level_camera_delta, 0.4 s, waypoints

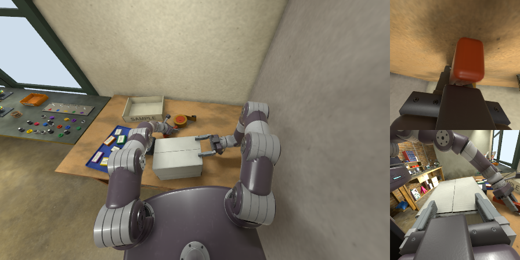R 20 652 373, -99 4 -16, -16 0 99, 94. L -157 830 627, 48 75 46, -70 1 72, 26. Base. Camera 860, 0 80 60, 100 0 0

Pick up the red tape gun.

R500505499501500498500 L499456502501500499474
